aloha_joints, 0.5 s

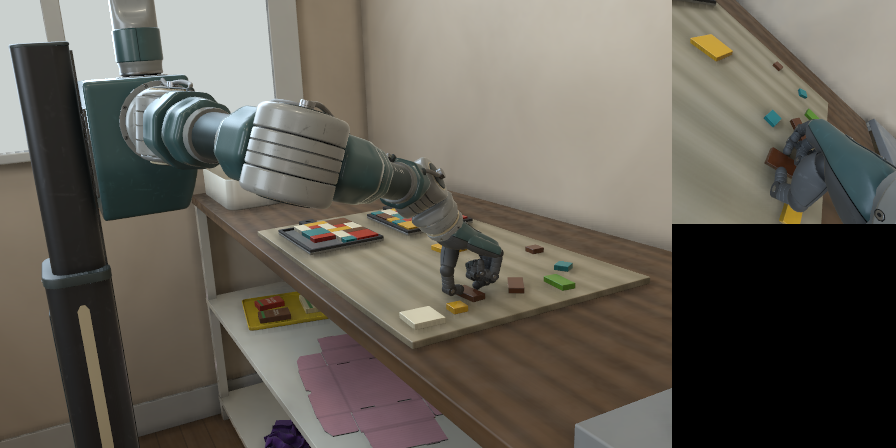R joints 82 83 -103 121 47 -46 54, 474 -305 16, 1 1 -100, 100 4 1, 10, tips 18 29 107, 19 64 108, 6 43 66, -9 40 58, -21 40 53. Torso joints 642. Base. Camera -97 -1101 400, 38 89 -25, 91 -41 -7
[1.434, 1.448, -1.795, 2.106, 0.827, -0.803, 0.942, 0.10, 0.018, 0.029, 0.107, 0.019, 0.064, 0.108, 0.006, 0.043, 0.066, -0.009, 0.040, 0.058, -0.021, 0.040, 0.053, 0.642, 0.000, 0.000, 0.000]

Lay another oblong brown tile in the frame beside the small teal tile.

[1.534, 1.392, -1.821, 2.220, 0.814, -0.952, 1.068, 0.00, 0.018, 0.037, 0.103, 0.020, 0.057, 0.105, 0.006, 0.044, 0.063, -0.010, 0.042, 0.056, -0.021, 0.042, 0.051, 0.642, 0.000, 0.000, 0.000]
